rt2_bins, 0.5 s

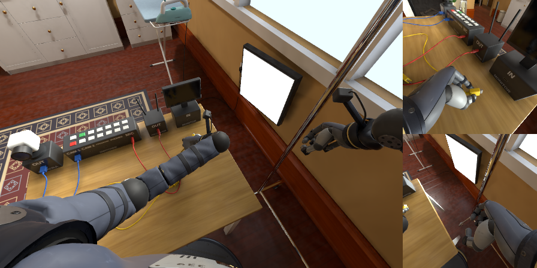R 475 -232 1004, -13 51 -85, 88 -33 -34, 11, tips 17 28 106, 17 66 108, 6 43 74, -10 40 66, -22 39 59. L 576 133 796, 64 11 -76, 35 -92 16, 1, tips 15 -33 124, 18 -55 125, 7 -44 63, -10 -41 57, -21 -41 52. Base. Head 12 53. Camera 143 -16 1451, 58 15 -80, 21 -98 -2

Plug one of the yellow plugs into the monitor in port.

0 128 128 128 128 128 128 225 128 128 128 128 128 128 128 128 128 128 128 128 128 128 128 136 129 143 61 110 146 255 128 128 128 128 128 128 128 127 128 128 126 127 128 127 127 128 128 128 128 128
